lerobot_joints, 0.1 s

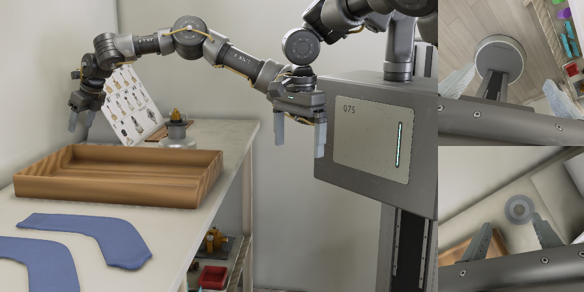R joints -43 133 1 54 -50 31 -22, 525 -794 106, 19 -38 -90, -89 -45 0, 64. L joints 143 -3 -95 113 -56 45 -143, 314 -43 169, 0 0 -100, 0 -100 0, 110. Torso joints 565. Base. Camera 1045 721 468, -55 -79 -27, -82 57 -2
{"right_j1.pos": -42.7, "right_j2.pos": 133.2, "right_j3.pos": 0.9, "right_j4.pos": 53.6, "right_j5.pos": -50.2, "right_j6.pos": 30.7, "right_j7.pos": -22.3, "right_grip.pos": 58, "left_j1.pos": 143.5, "left_j2.pos": -2.6, "left_j3.pos": -95.0, "left_j4.pos": 112.8, "left_j5.pos": -56.4, "left_j6.pos": 44.9, "left_j7.pos": -142.9, "left_grip.pos": 100, "t1.pos": 565.0, "forward.pos": 0.0, "left.pos": 0.0, "turn_left.pos": 0.0}

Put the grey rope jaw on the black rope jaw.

{"right_j1.pos": -47.2, "right_j2.pos": 130.6, "right_j3.pos": 2.5, "right_j4.pos": 53.1, "right_j5.pos": -47.3, "right_j6.pos": 26.1, "right_j7.pos": -18.5, "right_grip.pos": 58, "left_j1.pos": 143.5, "left_j2.pos": -2.6, "left_j3.pos": -95.0, "left_j4.pos": 112.8, "left_j5.pos": -56.4, "left_j6.pos": 44.9, "left_j7.pos": -142.8, "left_grip.pos": 100, "t1.pos": 565.0, "forward.pos": 0.0, "left.pos": 0.0, "turn_left.pos": 0.0}
